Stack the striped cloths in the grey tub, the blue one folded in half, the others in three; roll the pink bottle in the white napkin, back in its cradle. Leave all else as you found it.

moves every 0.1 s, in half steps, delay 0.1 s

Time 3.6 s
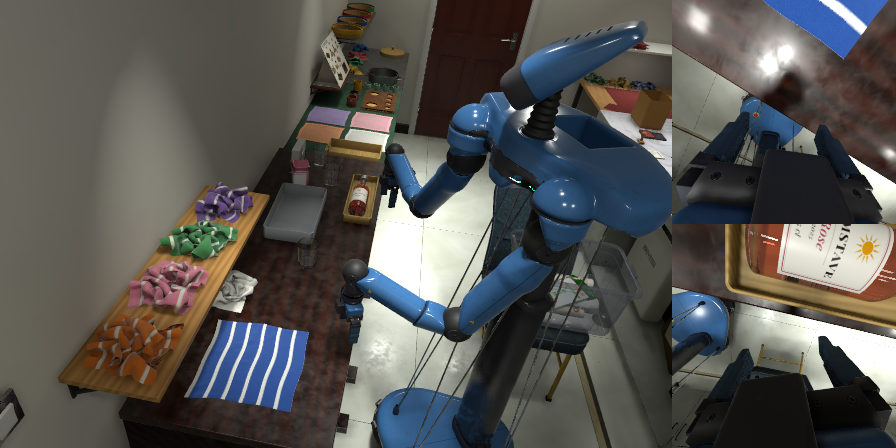C535 R574794712500600500476500597094e595749636 L527794520500600500476500597094e600756495

hold
R496498488500496500500 L500498497500504500500
R489498470501492502495 L501498492498508501495
R484498454502488503500 L501498489498512501500
R480496447502486503493 L502498486497514502493
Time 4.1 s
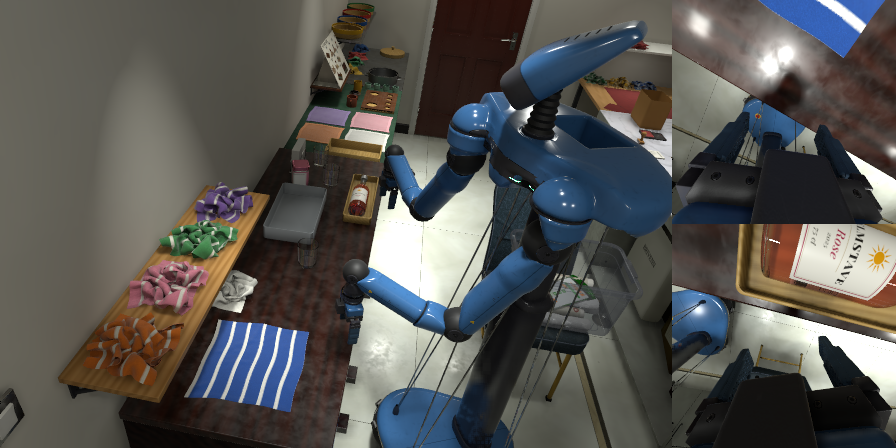C535 R573794708499600501472499596094e595751634 L527793519499600499480501598094e600757495

R478496441501486502500 L500496484497514502500
R477498436500484503497 L500496484496516501500
R476498432501482504500 L502498483496518501497
R474496429501480504500 L502498483497520502494
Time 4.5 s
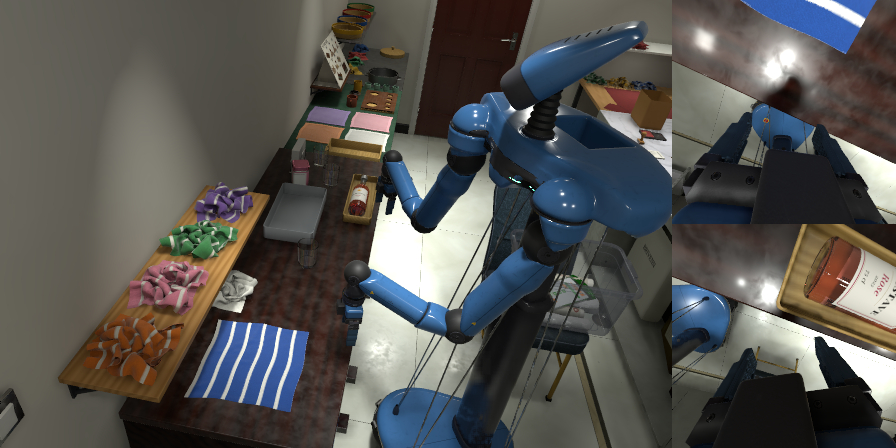C535 R568793695497600502461497592084e596756623 L527793516498600497492503600084e601757494

R473496424501480504500 L501496482497520502500
R472496420502480503495 L502494480497520502500
R469496417502478503500 L501496479495522504500
R467496414502476506500 L501496479495522504496
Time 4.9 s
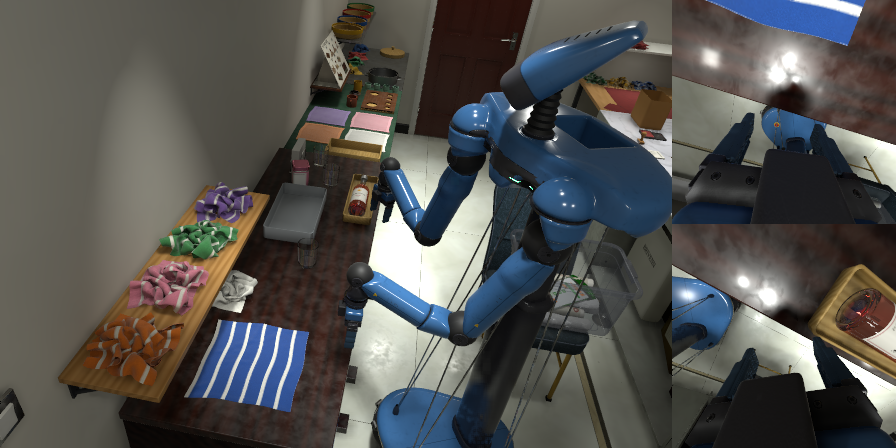C535 R562792677494600503447494584079e598761610 L527792512495600495508505600081e603758493

R467496411502476506500 L501496479494524502500
R466496409501476504495 L503496478494524502497
R465496408501476504500 L503494478495524504500
R465496405502474506500 L501496476495526504500
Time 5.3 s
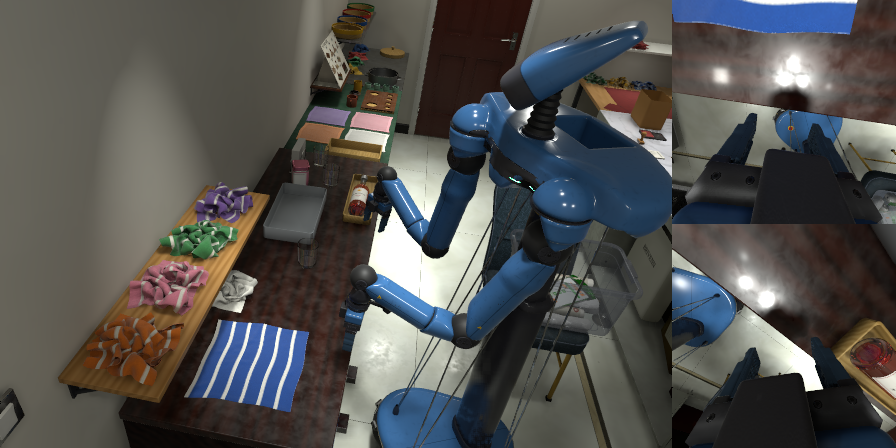C535 R553791655489599504431490571074e604764594 L528791506491599492528510595074e606759491

R464496403502474506500 L501496476494526502500
R464496403502474506495 L503496478494526502495
R465496402502474506500 L501494479495526504500
R464496401501474504497 L501494476495526504497
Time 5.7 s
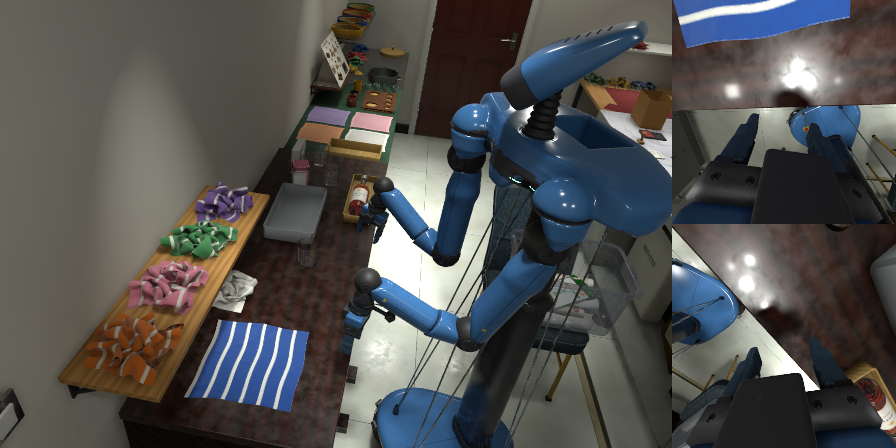C535 R547790636485599504420486558069e610764586 L528790502488599490544514589069e608760490

R463496402501474504500 L501496476494524502500
R463496402502474506500 L501496476494524502500
R463496402501474507500 L501496476495526504500
R462496405501474507496 L501494476495526504496
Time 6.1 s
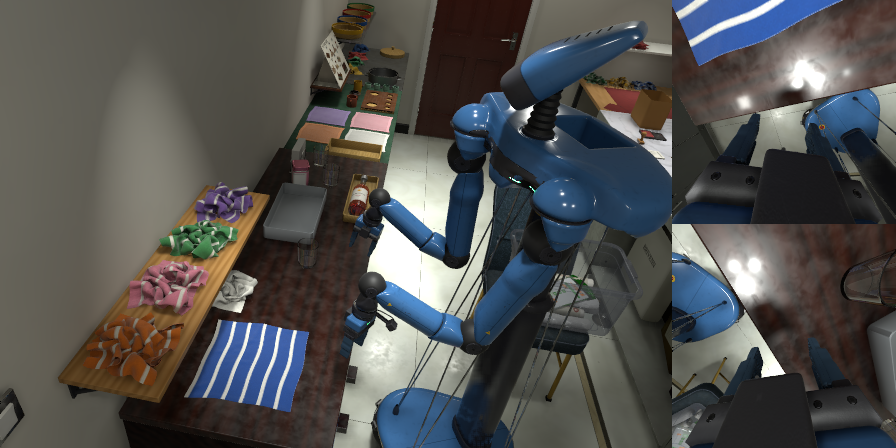C535 R539789614481598503410481540066e617763584 L528789496484598489560519578066e610761488

R464496406501474504500 L501496479495526504500
R464494406501476504497 L501496479495524504497
R463496409502476506500 L501496479496524501500
R464496411502476506497 L501494479496524501497
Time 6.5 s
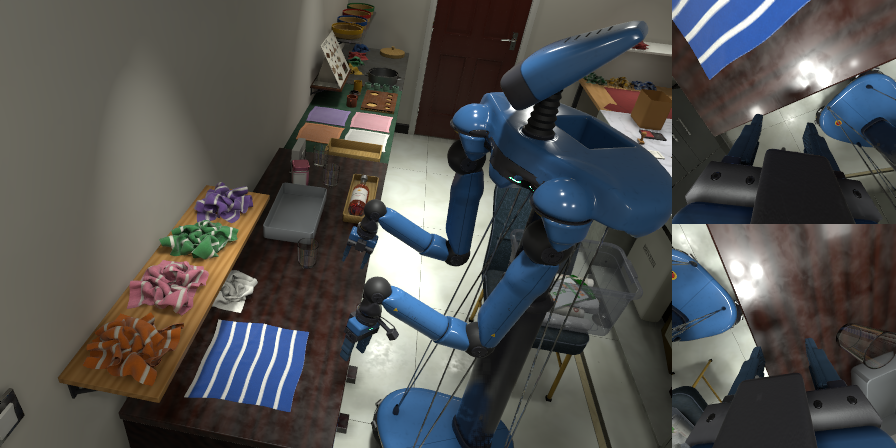C535 R531788593477597500405478522059e618763587 L529788491479597490574523564059e614761487

R466496412501476504500 L501494479495522504500
R465496415501478504500 L502496480495520504500
R468496421501480504500 L502498480497520502500
R470496424501480504496 L501498482496520501496
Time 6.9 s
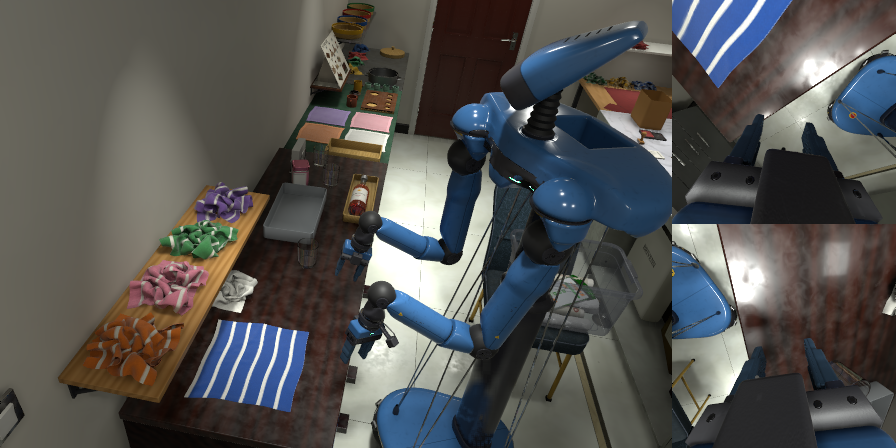C535 R524787572474596498404474503056e610764589 L529787486475596491584526548056e617762485

R471496428501480504500 L500496484496520501500
R473496432500482503497 L500496484497518502497
R476496438500484503500 L500496484497516502500
R479496442501484504500 L502496486497514502500
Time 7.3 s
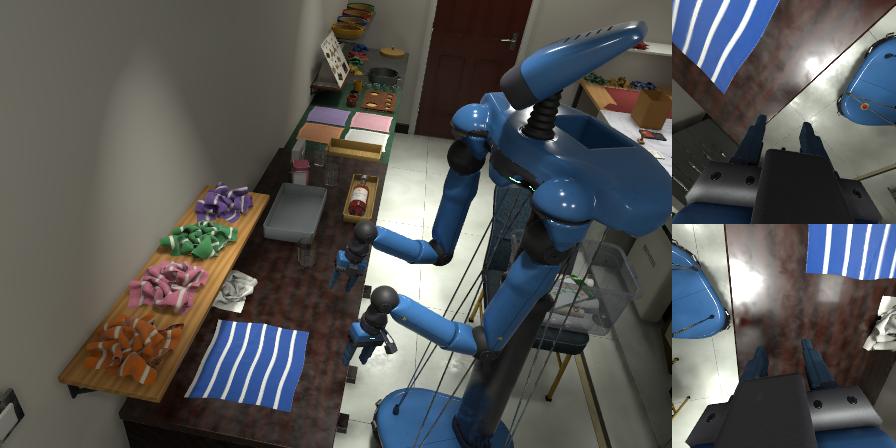C535 R518787557472596495405471489049e602764586 L529787483473596492589529535049e618762484

R482498448501486504500 L503498488497514502500
R484498454501488502495 L501498489497512502495
R486496460501490502500 L500498490498510501500
R487498467501490502500 L501498492498508501500
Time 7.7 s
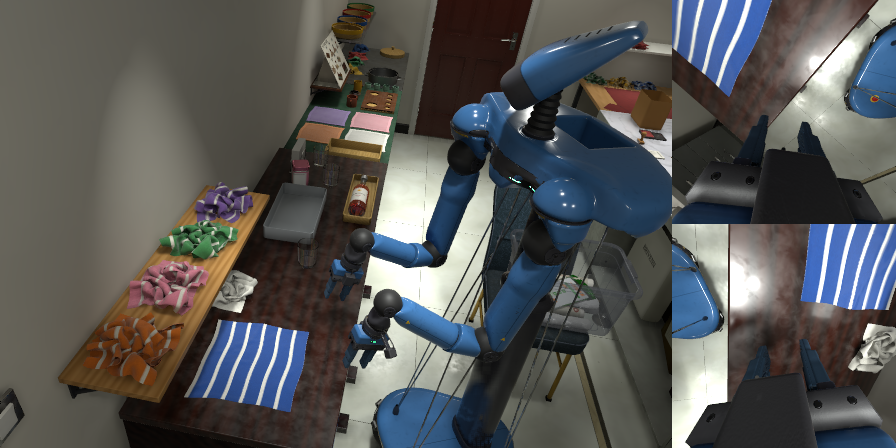C535 R515786547470595494407470481044e598763584 L529786480470595492591531527044e620763484

R491500479 L501498494498506501500
R497498493498498501500
hold
hold
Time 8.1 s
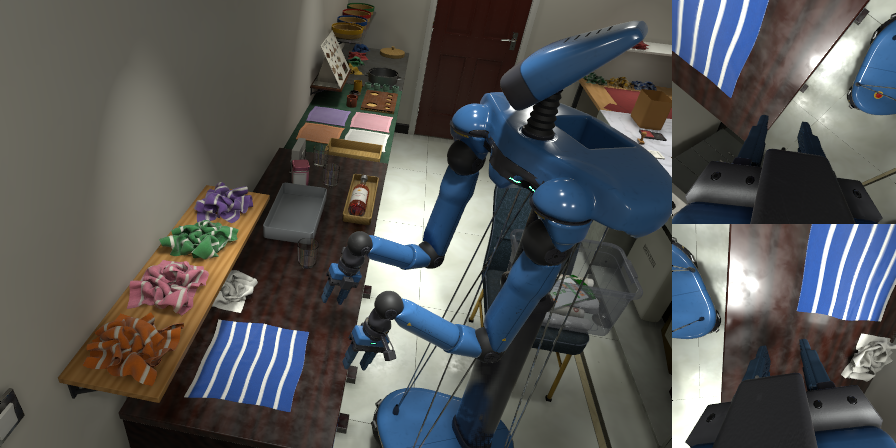C535 R513786543470595493408469477044e595763582 L529786479470595493592531523044e620763484

hold
B501503497
B505511491
R500500497 B511521481
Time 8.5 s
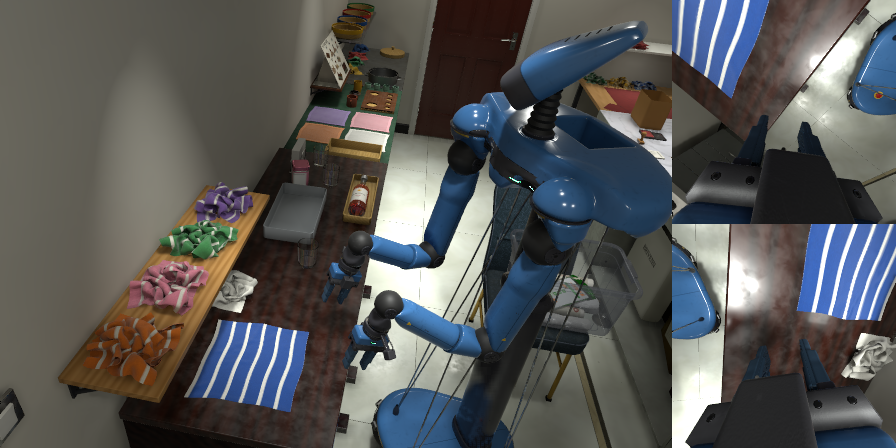C535 R513786544470595492408469478044e596763580 L528786479470595493592531522044e619763482

B517532472
B521541465
B525548459
B528552454
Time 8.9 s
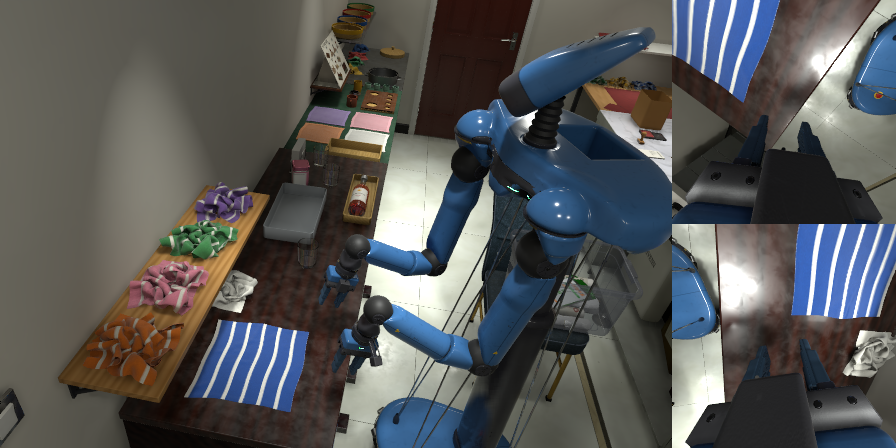C535 R510786539469595495406469487044e596763571 L519786474469595495594531514044e612763471

B530554451
B531556449
B530555450
B529552453
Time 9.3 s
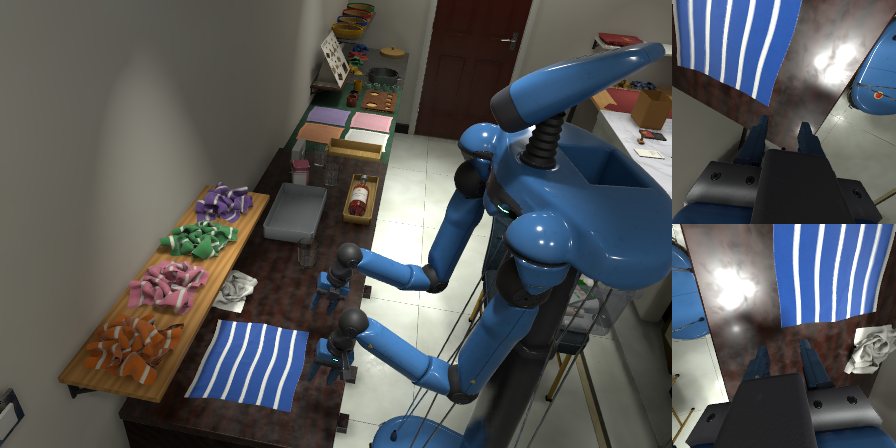C535 R503786531469595500405469501044e593763551 L503786465469595500595531499044e594763450

B526548457
B522542462
B518534469
B513524478
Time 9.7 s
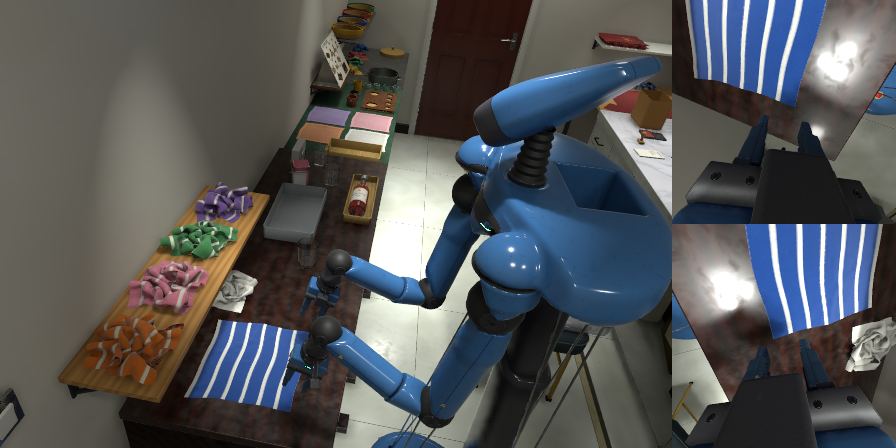C535 R496786526469595505406469514044e587763531 L486786460469595505594531487044e572763431

B507514487
hold
hold
hold
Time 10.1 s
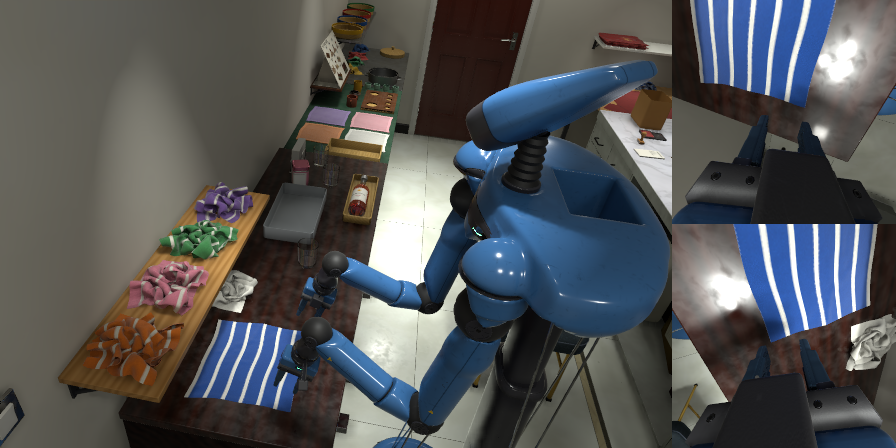C535 R494786525469595505406469516044e586763528 L483786460470595505594531484044e569763428

hold
hold
hold
hold
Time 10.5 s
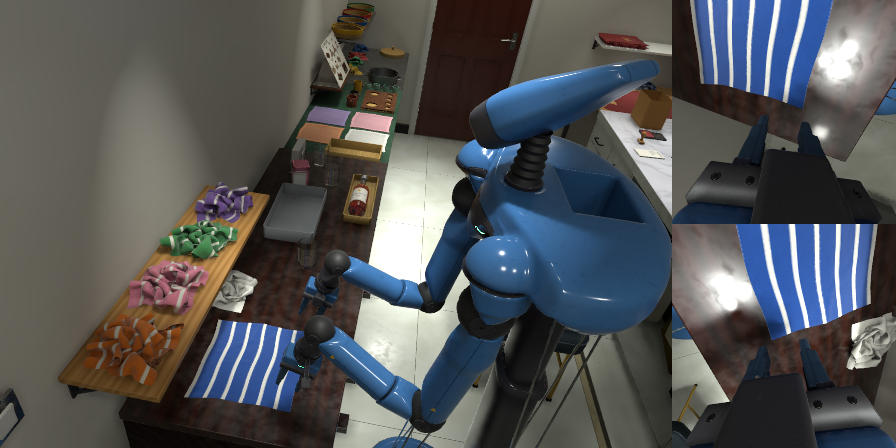C535 R495786526469595505406469516044e586763528 L484786461469595505594531484044e569763429

hold
hold
R487506506500500497500 L487506506500500497500
R468514511499500493500 L468514508499500493500
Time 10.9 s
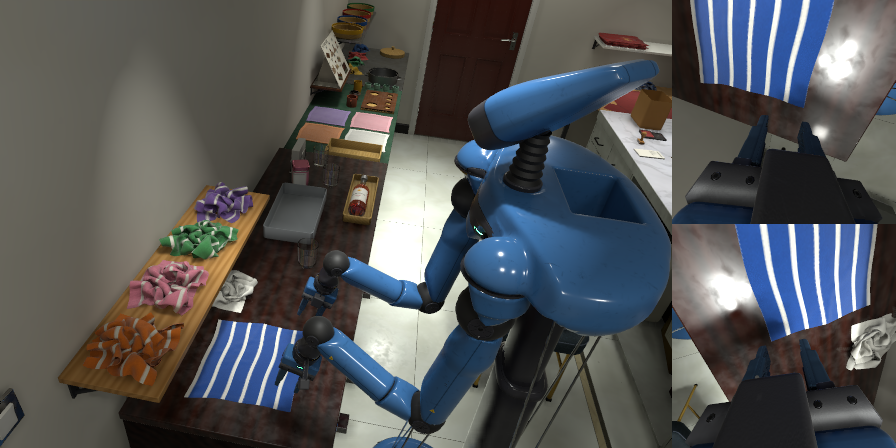C535 R495786526470595505406469516044e586763528 L484786461470595505594531484044e569763428

R452520513498500491500 L453520509498500491500
R443522515497500490500 L445522511497500490500
R437524517498500488500 L442524513498500488500
R437524520498500488500 L442524513498500488500
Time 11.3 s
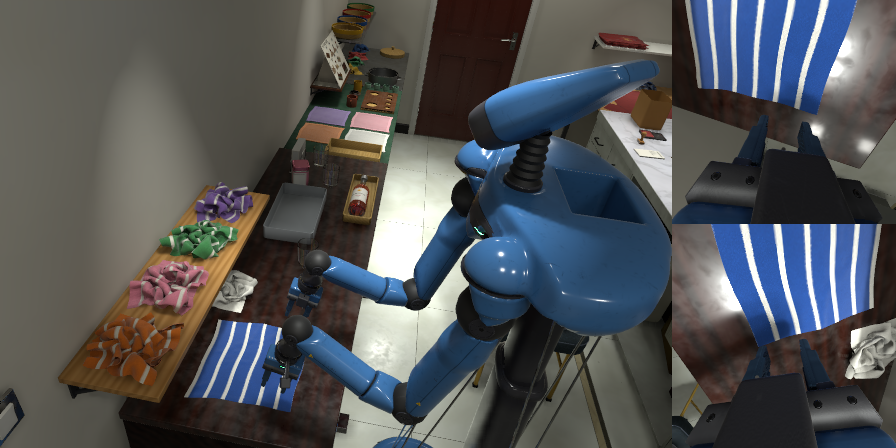C535 R484791529477597504404476516044e575760529 L473791463477597504596524484044e559760432

R439524520498500488500 L442524513498502488500
R443526518498500488500 L443524515498502488500
R444526517497500490500 L446526512497500490500
R449526513497500490500 L452526510497500490500
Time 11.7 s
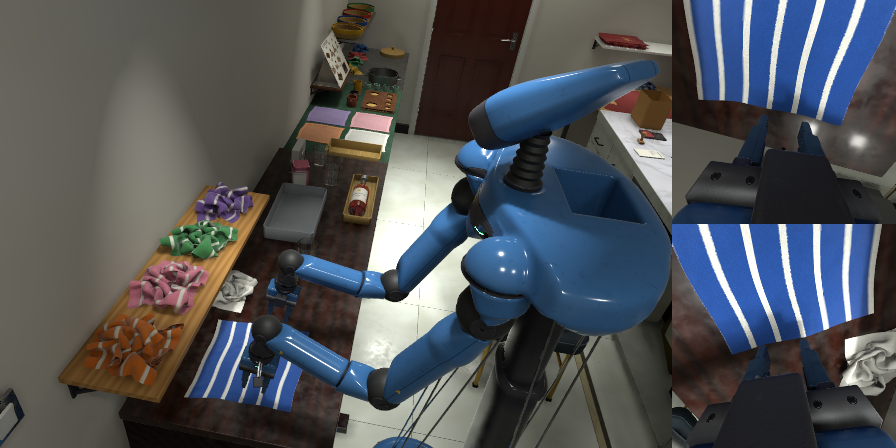C535 R468798533487599502402487517044e555752530 L459797466487599502598513483044e540752438

R460524511498500491500 L463524509498500491500
R471522508499500493500 L474522506498500491500
R483522504499500493500 L483522504499500493500
R490522503498500494500 L487522503499500496500
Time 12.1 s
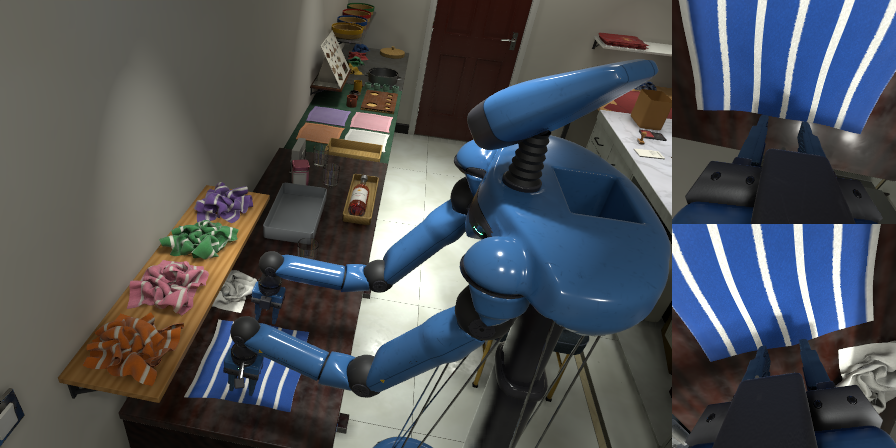C535 R461803535493600501402493517044e546747531 L452802468494600501598506483044e532747440

R491522502499500496500 L490522500499500496500
R493522501499500496500 L493522501499500496500
R493522501499500496500 L493520501499500496500
R494518502499500496500 L494520502499500496500
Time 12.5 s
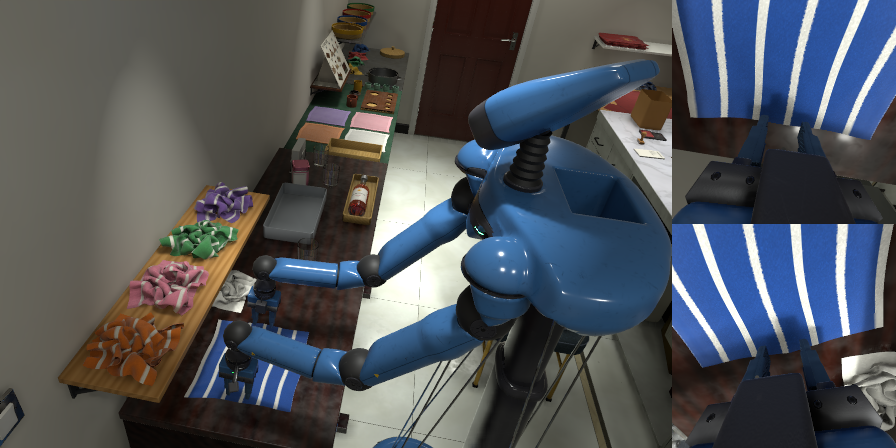C535 R460808535498600500401498517044e541743532 L450808468498600500598502483044e527743442

R496514501 L496514501
R497510500 L497510500
R499506498500500500500 L500504500500500500500
R502500499
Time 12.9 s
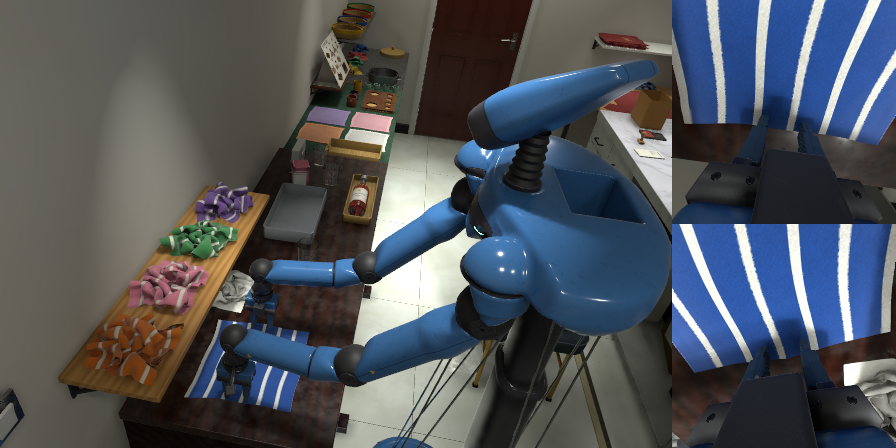C535 R459811536499600500401499517044e538740532 L449811468499600500598501483044e525741443

hold
hold
R500500500 L500500500
R501506502 L503504500
R502510503 L506506501
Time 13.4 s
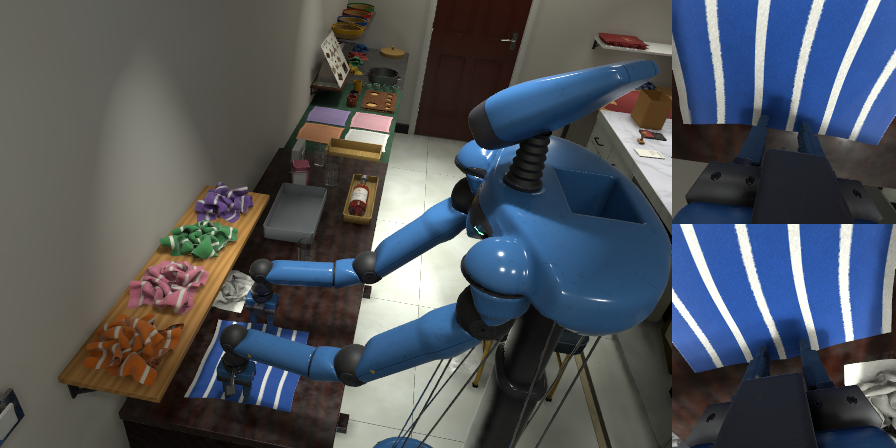C535 R459811536499600500401499517044e538740532 L449811468499600500598501483044e525741443

R504510505 L506506501
R504510505 L503504500
R504508502 L503502500
R503506500
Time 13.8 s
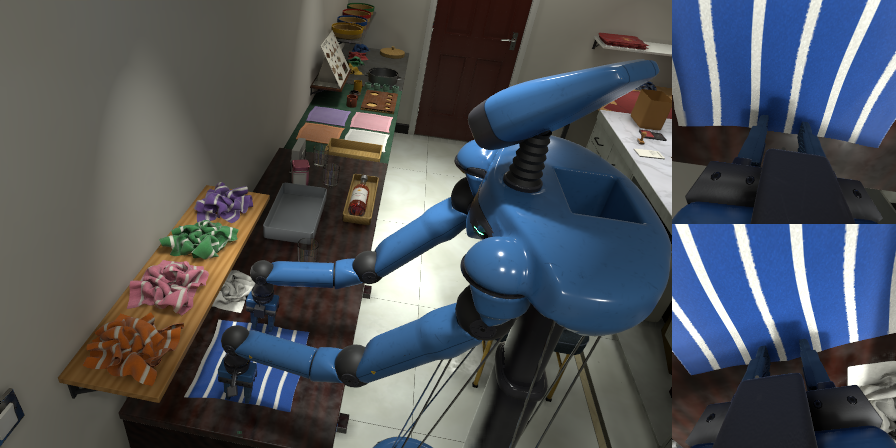C535 R459813536499600500401499517044e538740532 L450812468499600500598501483044e525741443

L500502500
L500504500
hold
L500502500
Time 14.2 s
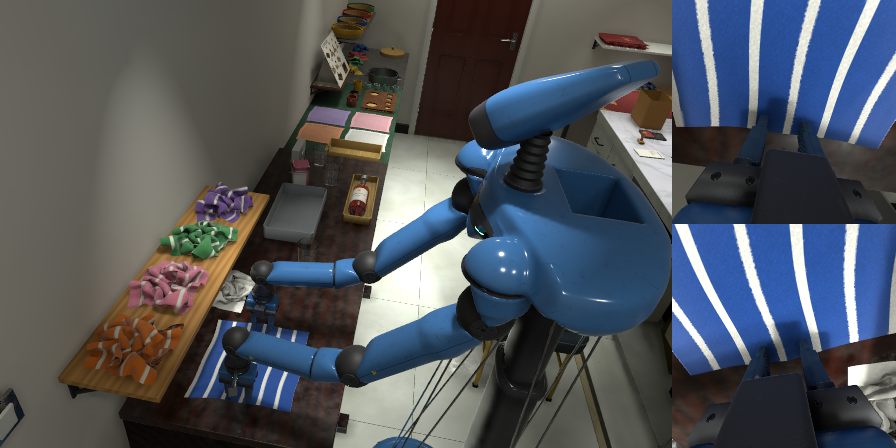C535 R459813536499600500401499517044e538740532 L450813468499600500598501483044e525742443

hold
L498502501
hold
L500502500
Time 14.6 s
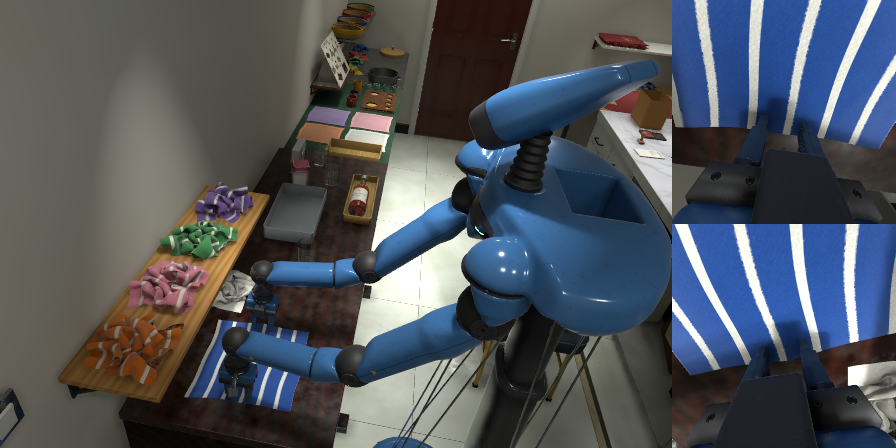C535 R459813536499600500401499517044e538740532 L450813468499600500598501483044e525741443

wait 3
L500504500
hold
hold
R501504502499500498492 L500506500500500500492
R501506502
L500504500500500500491
hold
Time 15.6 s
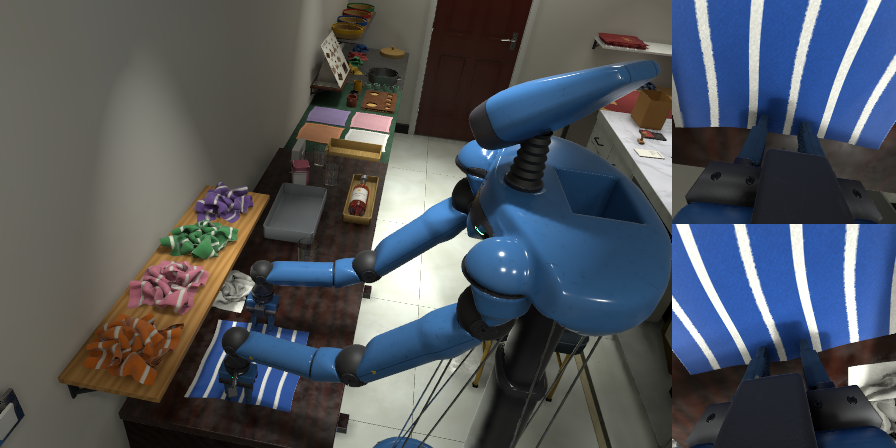C535 R459813536500600499401500517044e537739533 L450813468500600500598500483035e525741443

L500506500500500500503
hold
R502508499502500499495 L500506500500500500497
hold
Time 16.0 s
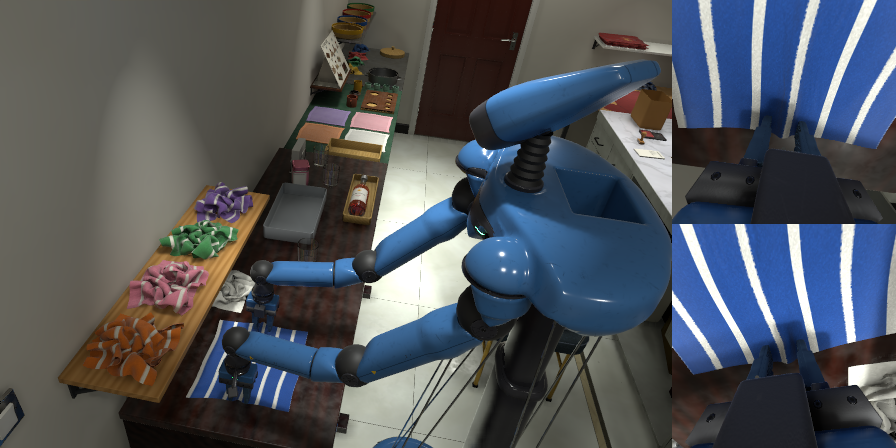C535 R459813536500600499401500517036e538739533 L450813468499600500598500483035e525741443

R500506500500500500500 L500504500
hold
L498506501
hold
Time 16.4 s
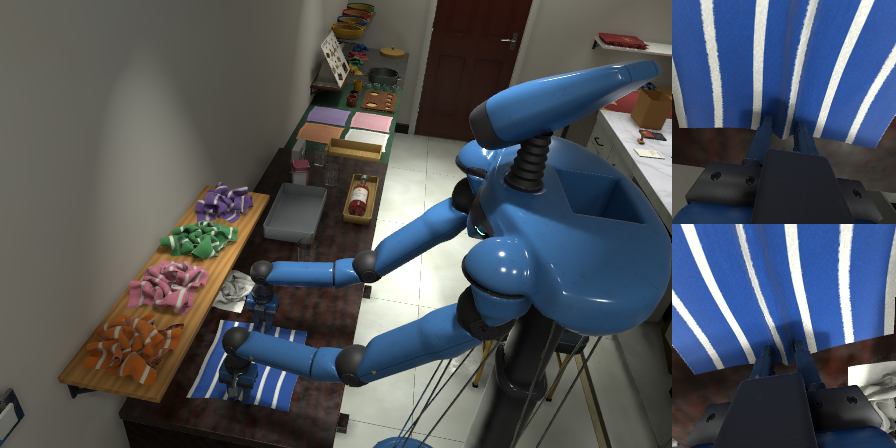C535 R459813536500600500401500517031e537739532 L450813468499600500598500483032e525741443

R500506500500500500494 L500506500500500500492
hold
L500506500500500500503
hold
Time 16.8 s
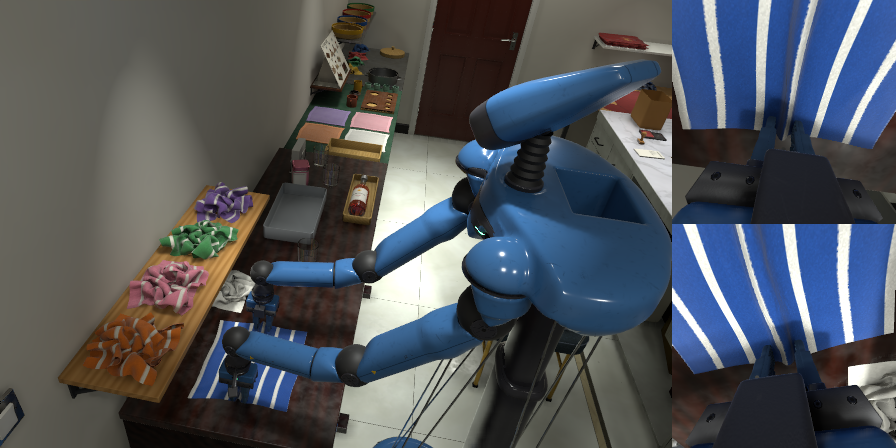C535 R459813536500600500401500517031e538739532 L450813468499600500598500483024e525741443

hold
hold
R500506500500500500495 L500506500502500499491
hold
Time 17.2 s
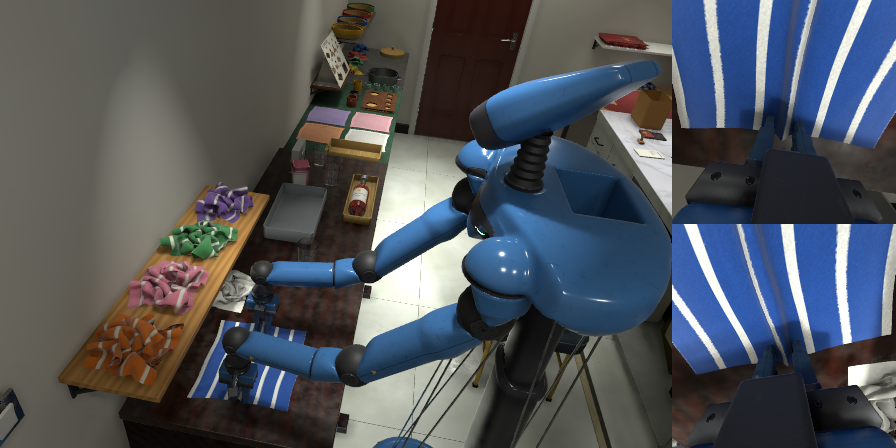C535 R459813536500600500401500517025e538739532 L450813468499600500598501483027e525741443

hold
hold
L500506500500500500503
hold
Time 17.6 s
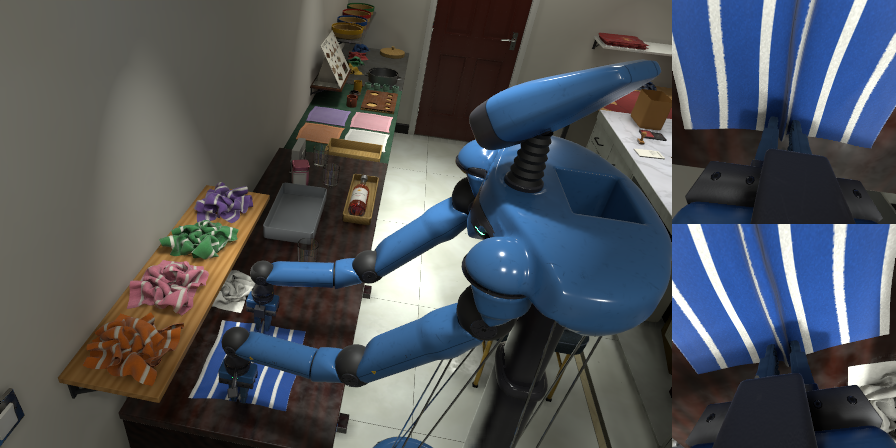C535 R459813536500600500401500517021e538739532 L450813468500600500598500483018e525741443

R500506500499500498494 L500508500499500498497
hold
L500506500
hold
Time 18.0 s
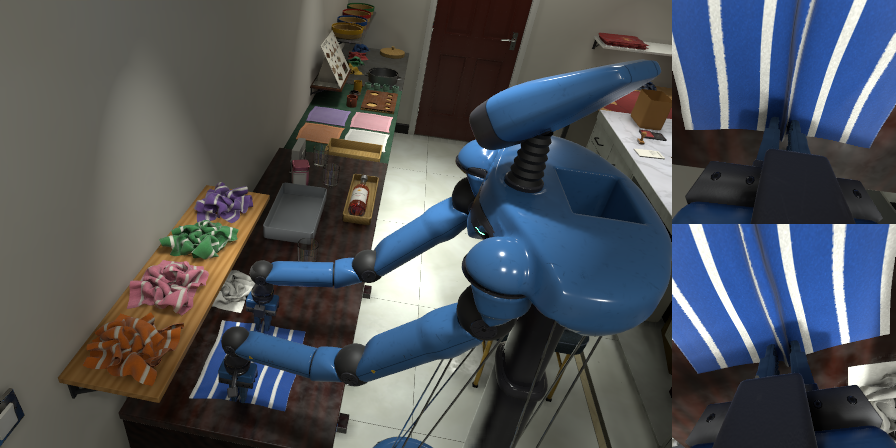C535 R459813536500600500401500517020e537739532 L450813468500600500598500482016e524741443

hold
R503508500
R503508500500500500495 L500504500500500500494
hold
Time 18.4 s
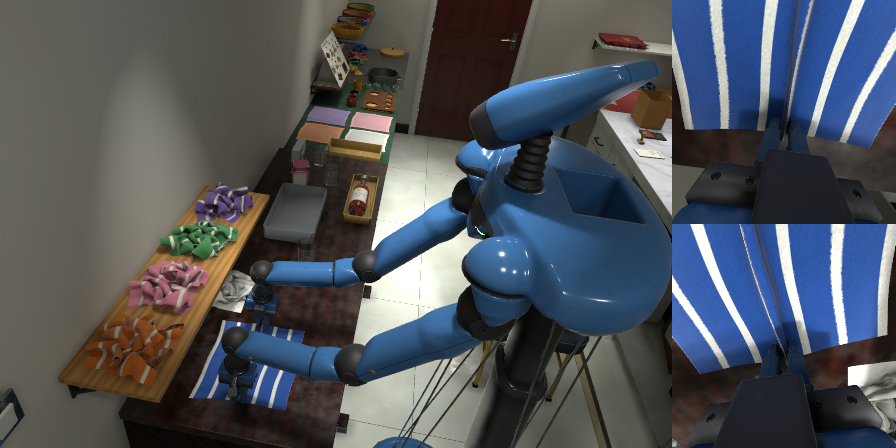C535 R459813536500600500401500517010e537739532 L450813468500600500598500482010e524741443

L500506500
R502506499
R502506499500500500497 L500506500500500500497
hold
R500506500499500498504 L500504500500500500504
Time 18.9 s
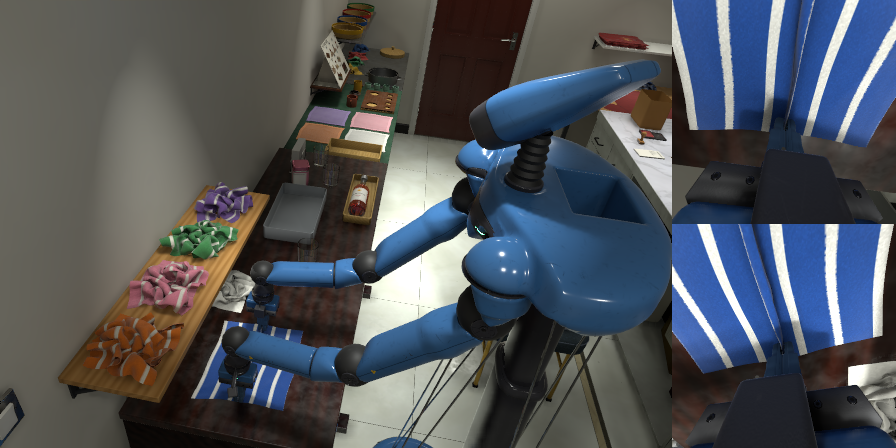C535 R459813536499600500401499517004e538740532 L450813468500600500598500482003e525741443

hold
R500506500500502500495 L500506500500500500495
hold
hold
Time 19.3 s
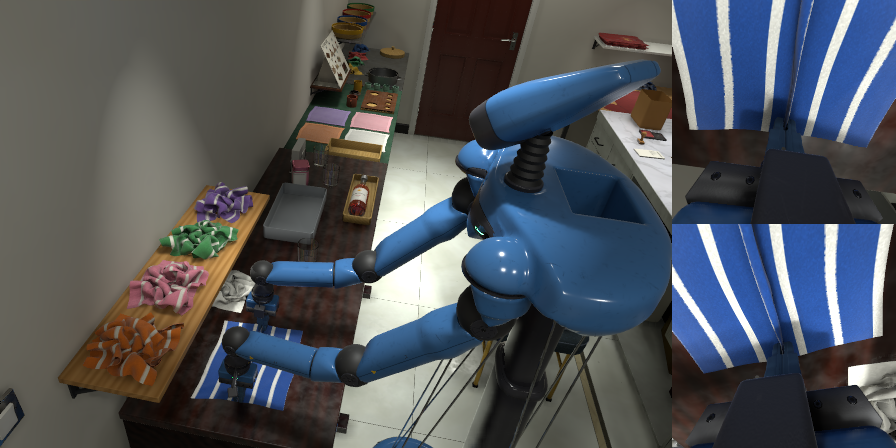C535 R459813536500600500401500517003e538739532 L450813468499600500598501482005e525741443

hold
L500504500
hold
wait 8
R503498500 L500496500
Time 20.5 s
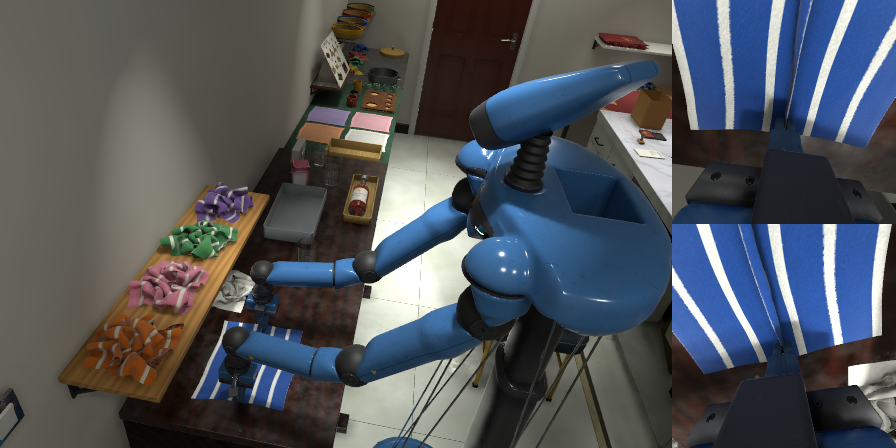C535 R459813536499600500402499518002e538739532 L450813468499600500598501482002e525741443

R503488500 L502486499501498502500
R500478500500498503500 L500476500
R500472500501498504500 L500472500500500503500
R503468500501500504500 L502468499501500504500
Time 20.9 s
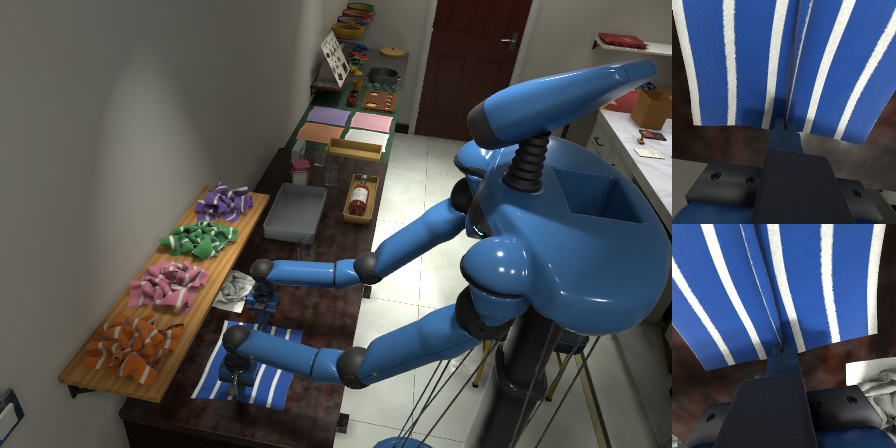C535 R459811536499600500401499517002e539741532 L450810468499600500599501483002e526743442

R502464499501500504500 L502466499501500504500
R502464499501500504500 L502464499501500504500
R500464500501500504500 L500464500
R500462500501500504500 L500464500501500504500
